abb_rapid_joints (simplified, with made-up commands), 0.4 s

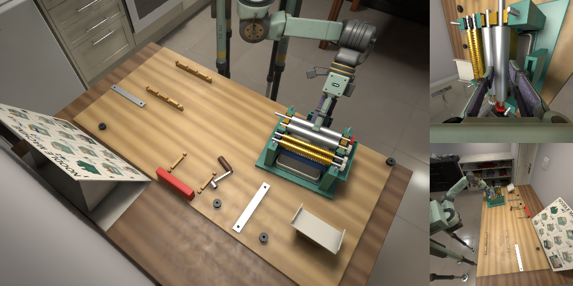R joints -93 84 58 117 82 83 87, 670 204 134, 57 -23 -79, -73 30 -61, 27. Torso joints 587. Base. Camera 1196 -11 795, -54 -9 -83, -12 99 -3
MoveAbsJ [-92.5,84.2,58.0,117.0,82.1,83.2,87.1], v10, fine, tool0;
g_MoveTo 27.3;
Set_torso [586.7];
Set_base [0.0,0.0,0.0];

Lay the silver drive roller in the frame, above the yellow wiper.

MoveAbsJ [-92.6,84.1,58.2,117.0,82.2,83.2,87.2], v10, fine, tool0;
g_MoveTo 0.5;
Set_base [-0.1,0.1,0.0];
